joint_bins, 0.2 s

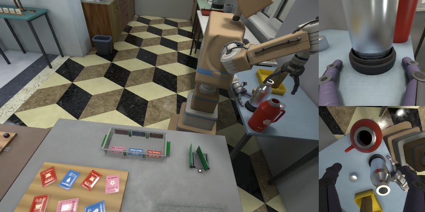R joints 137 25 -112 118 -68 35 24, 327 -185 1048, -1 1 -100, -93 37 1, 126, tips 0 -72 146, 0 71 147. L joints 2 21 -62 97 6 -1 101, 309 -46 790, 56 -81 -19, -82 -57 0, 126, tips 0 72 146, 0 -71 147. Torso joints 482. Base. Camera -163 -1023 1552, -13 70 -71, 97 25 6

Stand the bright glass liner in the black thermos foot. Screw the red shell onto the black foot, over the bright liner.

136 141 115 135 130 127 34 255 128 128 128 128 128 128 128 128 128 128 128 128 128 255 128 128 128 128 128 128 128 128 128 128
